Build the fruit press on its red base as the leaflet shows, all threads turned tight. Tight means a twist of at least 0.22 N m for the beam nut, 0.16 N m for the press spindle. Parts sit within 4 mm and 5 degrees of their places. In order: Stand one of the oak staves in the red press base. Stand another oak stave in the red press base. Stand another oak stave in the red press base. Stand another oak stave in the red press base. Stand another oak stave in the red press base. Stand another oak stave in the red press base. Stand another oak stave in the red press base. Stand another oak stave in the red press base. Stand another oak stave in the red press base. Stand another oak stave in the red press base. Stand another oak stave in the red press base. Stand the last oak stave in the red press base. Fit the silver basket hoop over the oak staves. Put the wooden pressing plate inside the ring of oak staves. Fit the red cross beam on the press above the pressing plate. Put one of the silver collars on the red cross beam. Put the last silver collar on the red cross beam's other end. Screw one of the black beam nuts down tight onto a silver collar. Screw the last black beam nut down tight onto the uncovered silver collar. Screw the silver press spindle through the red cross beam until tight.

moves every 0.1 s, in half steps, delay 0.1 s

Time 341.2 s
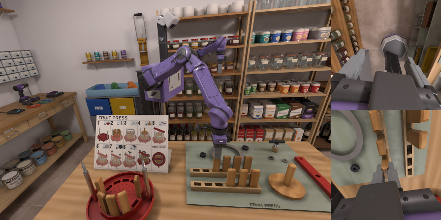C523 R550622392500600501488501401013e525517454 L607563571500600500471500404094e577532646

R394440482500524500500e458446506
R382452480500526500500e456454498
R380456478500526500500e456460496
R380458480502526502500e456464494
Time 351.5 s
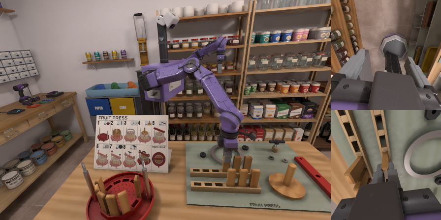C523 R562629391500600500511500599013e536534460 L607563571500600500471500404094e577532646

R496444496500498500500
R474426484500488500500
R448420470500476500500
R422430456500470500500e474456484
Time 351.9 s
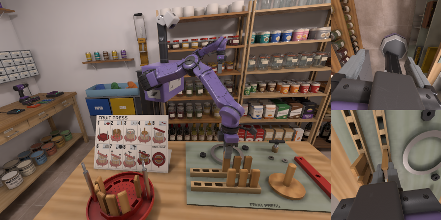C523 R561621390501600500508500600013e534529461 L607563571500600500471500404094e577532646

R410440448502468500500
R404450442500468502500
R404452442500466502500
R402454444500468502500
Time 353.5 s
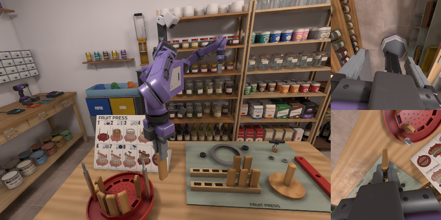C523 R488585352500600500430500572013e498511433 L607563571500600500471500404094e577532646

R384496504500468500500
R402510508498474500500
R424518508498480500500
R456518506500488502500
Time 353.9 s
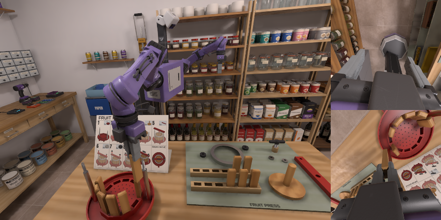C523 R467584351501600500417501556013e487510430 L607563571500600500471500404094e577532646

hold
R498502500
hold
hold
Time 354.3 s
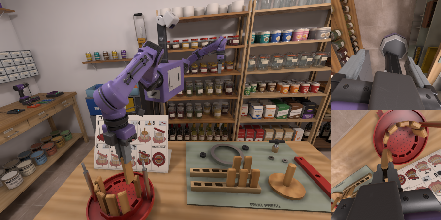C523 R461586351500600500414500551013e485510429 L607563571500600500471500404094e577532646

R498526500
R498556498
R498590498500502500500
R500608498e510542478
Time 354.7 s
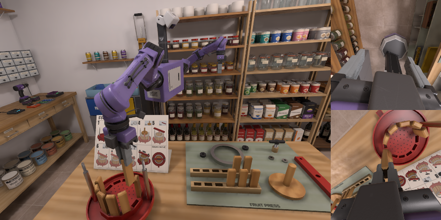C523 R461590351500600500414500552013e485512428 L607563572500600500471500404094e577532646

R500606500e510546476
R500592502
R500570502
R500552502
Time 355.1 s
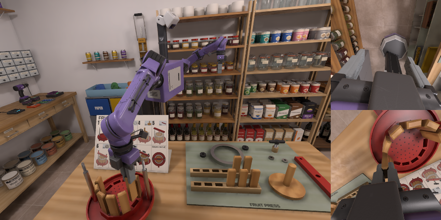C523 R461610351500600500415500552013e486520423 L607563571500600500471500404094e577532646

R500542500
R500538500
R500528500
hold
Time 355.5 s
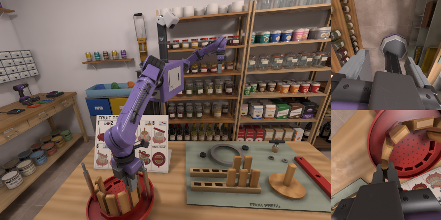C523 R461619351500600500415500552013e486525421 L607563572500600500471500404094e577532646

hold
hold
R500500500500500500516
R500500500
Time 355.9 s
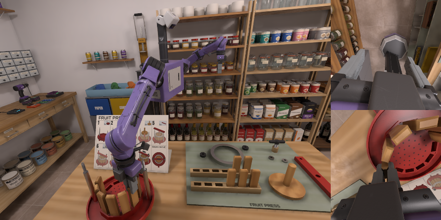C523 R461620351500600500415500552013e486525421 L607563572500600500471500404094e577532646

hold
hold
R500484500
R500458500
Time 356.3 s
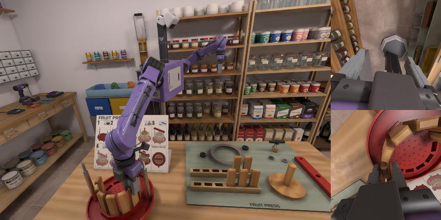C523 R461621351500600500415500552029e486525421 L607563571500600500471500404094e577532646

R510444500500490500500
R528454498500476500500
R548472498500464500500
R562486494500460500500
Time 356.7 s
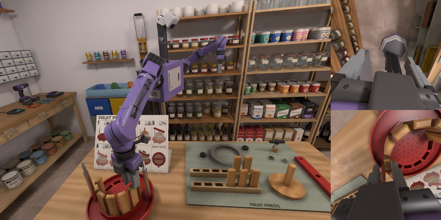C523 R463613351500600500412500547029e486521423 L607563571500600500471500404094e577532646

R570496492500458500500e528502508
R574500492500458500500
R576504494500458500503
R578504494500458500500
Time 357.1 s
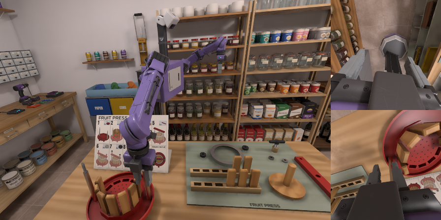C523 R476611350500600500402500522029e491520425 L607563571500600500471500404094e577532646

R578504494500458500500
R578506496500458500500
R578506498500458500500
R578506500500460498500
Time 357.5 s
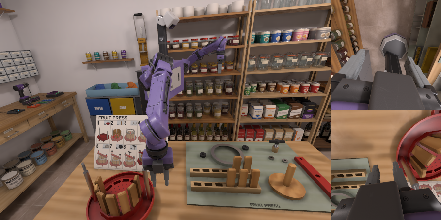C523 R490612349500600500400500494032e496522425 L607563571500600500471500404094e577532646

R576504502500460498500
R576504506500458500500
R576504508500458500500e530512508
R576506510500458500500
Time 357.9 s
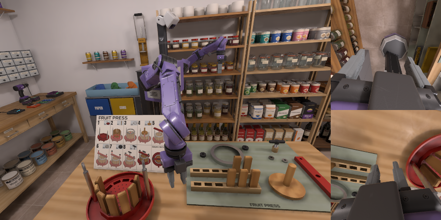C523 R505613349500600500405500467032e500524426 L607563571500600500471500404094e577532646

R576506514500458500500
R574506518500458500500
R574504520500458500503
R572504524500460498500
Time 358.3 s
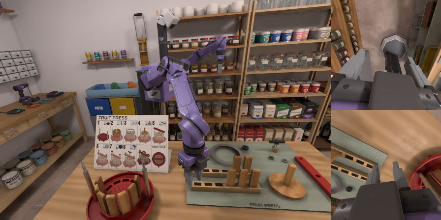C523 R519614352500600500418500443032e505526428 L607563571500600500471500404094e577532646

R572504526500460500500
R570504530500458500500
R572502532500458500500
R570502536500458500500
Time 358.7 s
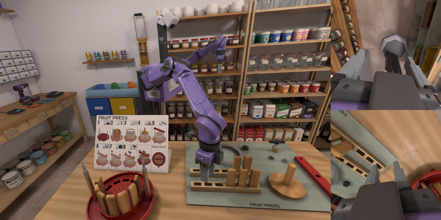C523 R533615357500600500436500423035e510527431 L607563571500600500471500404094e577532646

R570504536500458500500
R570504538502458500500e528508520
R570504536502458500500e528512520
R572504536500458498500
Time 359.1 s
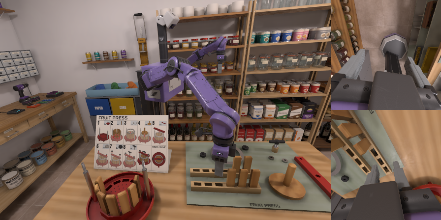C523 R546616364500600500460500408035e515527434 L607563572500600500471500404094e577532646

R564510534500462498500
R554514530500468500500
R536514520500478500500
R520508510
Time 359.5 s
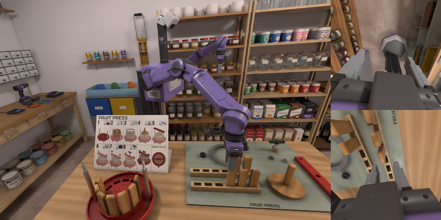C523 R558617370500600500484500401035e519530437 L607563572500600500471500404094e577532646

R506504502
hold
hold
hold
R500518498
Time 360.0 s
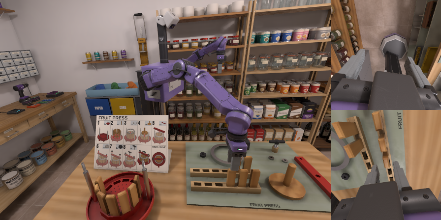C523 R560618371500600500488500401035e520531438 L607563571500600500471500404094e577532646

R500538498500498500500
R498552498
R498552498
R500536498
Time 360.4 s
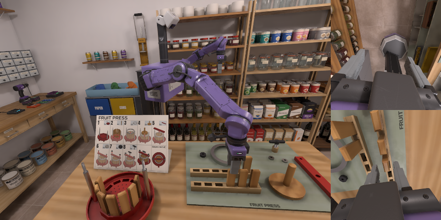C523 R560624371500600500489500401035e520535436 L607563572500600500471500404094e577532646

R500520500
hold
hold
hold
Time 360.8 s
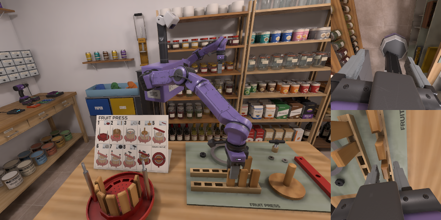C523 R560629371500600500489500401035e521538436 L607563571500600500471500404094e577532646

R500500500500500500465
hold
hold
hold
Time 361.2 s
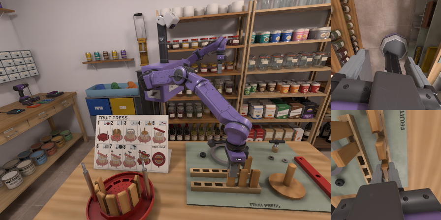C523 R560629371500600500489500401013e521538436 L607563571500600500471500404094e577532646

R500482500
R500454500
R480430504500494500500
R446424514500484500500
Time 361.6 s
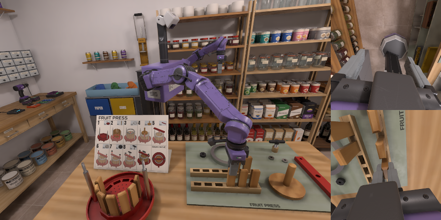C523 R561626371500600500489500401013e520536436 L607563571500600500471500404094e577532646

R412430522500474500500e468394528
R392442528500470502500
R382454528502468502500
R378460528502470502500
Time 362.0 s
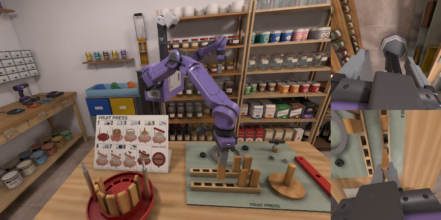C523 R547613374501600499503499400013e515517441 L607563572500600500471500404094e577532646

R378464526502470502500
R376464524502470502500e434434520
R376464520502470502500
R376464518502470502500
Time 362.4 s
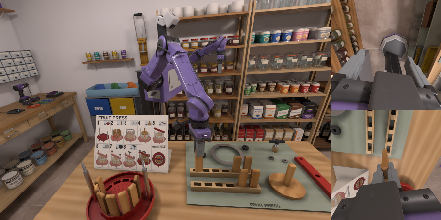C523 R525606379500600500522499403013e502503444 L607563571500600500471500404094e577532646

R376466514500470500500
R374466510500470500500
R374468506500470502500e426470516
R372470502502468502500e450478516
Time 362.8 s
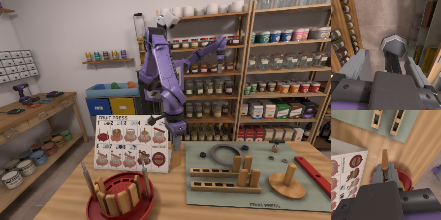C523 R502599381501600499541499409013e487494447 L607563571500600500471500404094e577532646

R372470498502468502500e474486514
R374470494500470502500e486492508
R376470486500470502500e492500500
R374472482500470502500e492506488
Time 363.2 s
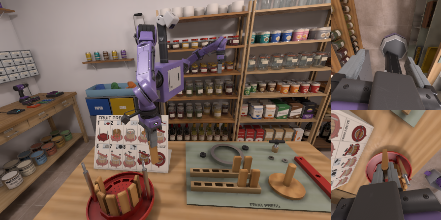C523 R478593381501600500558500419013e480490450 L607563571500600500471500404094e577532646

R374474476500470502500e492514478
R374474474500470500500e488518470
R376474472500470500500e466518468
R376474472498470502500e442516472
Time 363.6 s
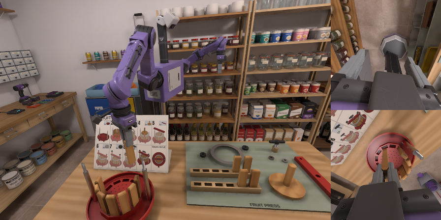C523 R455588377501600500573500432013e477492446 L607563571500600500471500404094e577532646

R388484474498474502500e442520472
R404498480500478502500e458526470
R434506486500484500500e474524474
R468506492
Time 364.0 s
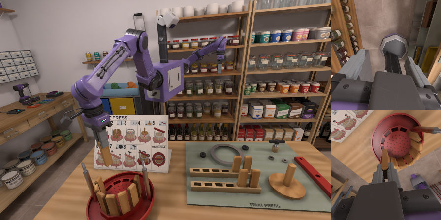C523 R433585372500600500584500445013e468496440 L607563572500600500471500404094e577532646

hold
hold
hold
hold
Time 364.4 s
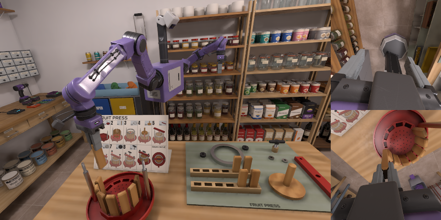C523 R429586370500600500586500449013e466498439 L607563571500600500471500404094e577532646

R498528498
R498560498500502502500
R500594498
R500608498
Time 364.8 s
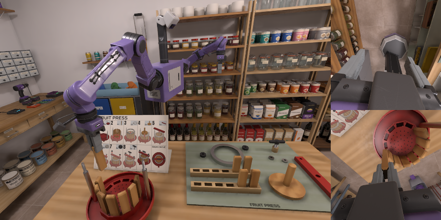C523 R429590371500600500586500448013e465500437 L607563572500600500471500404094e577532646

R500608500e488542464
R500596500498500500500e490540466
R500574500
R502556500
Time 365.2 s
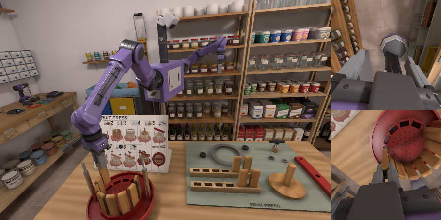C523 R429610370500600501585501448013e463507430 L607563571500600500471500404094e577532646

R500546502
R500540502
R500526500
R500510500
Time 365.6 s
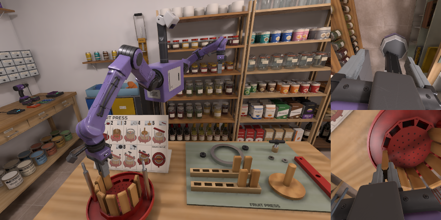C523 R429620370500600500585500448013e461512427 L607563571500600500471500404094e577532646

R500502500
hold
hold
R500502500500500500516
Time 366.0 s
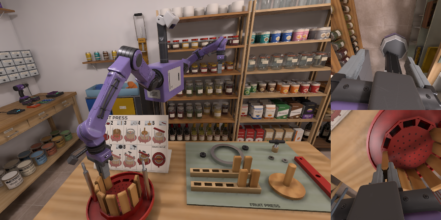C523 R429621370499600500585500448013e461512426 L607563572500600500471500404094e577532646

hold
hold
hold
R500494500
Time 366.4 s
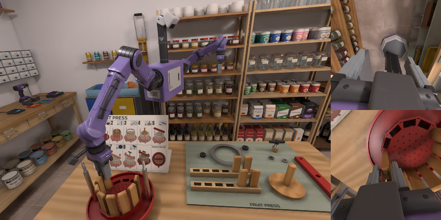C523 R429621370499600500585500448029e461512427 L607563571500600500471500404094e577532646

R500470500
R508444502500502500500
R544440506500512500500
R586454512500524500500e566464524
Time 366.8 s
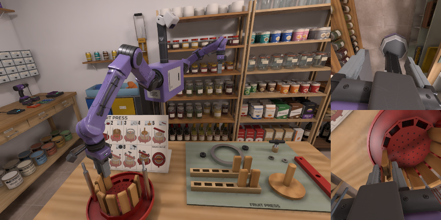C523 R430617370499600499585500448029e462510428 L607563571500600500471500404094e577532646

R616474516502530500500e582470522
R626488516502530500503e586478522
R628496514502528498500e582484522
R626500516500528498500
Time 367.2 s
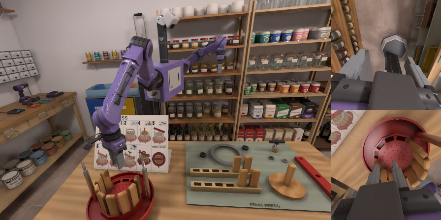C523 R448610373499600500575500434030e476503433 L607563572500600500471500404094e577532646

R626500516500528498500
R626500518500528500500
R628498516502528500500
R628498516502528500500e574506532
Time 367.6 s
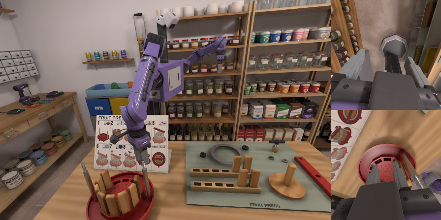C523 R471610376499600499562500421032e490501438 L607563571500600500471500404094e577532646

R628498516500526498500e570510534
R626500516500526498500e568512536
R624498516500528498500e562514534
R624498516500528498500e560518532
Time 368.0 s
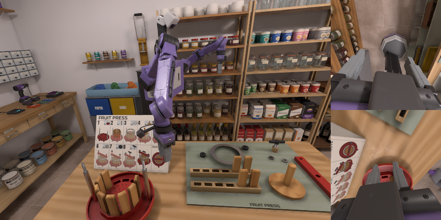C523 R496610379499600500547500412032e504503445 L607563571500600500471500404094e577532646

R626498514500528498500
R626498516500526500503
R626498516500528500500
R626498516500528498500
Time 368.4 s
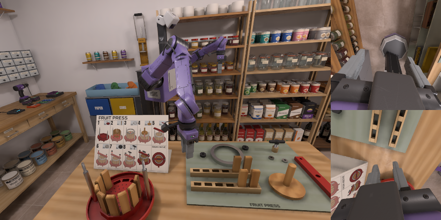C523 R519609382499600500530500405034e515507451 L607563571500600500471500404094e577532646

R626498516500528498500e544534522
R626498516500526498500e544540518
R626498514500526498500e540544514
R626500516500528498500
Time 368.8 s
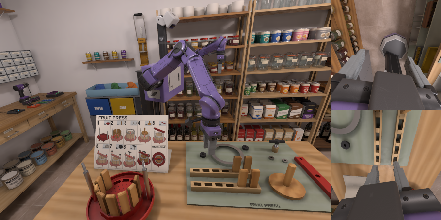C523 R543609386499600500512500401035e524513456 L607563571500600500471500404094e577532646

R624510516500528500500
R616522514500526500500
R590542510500520498500
R560556506500514498500
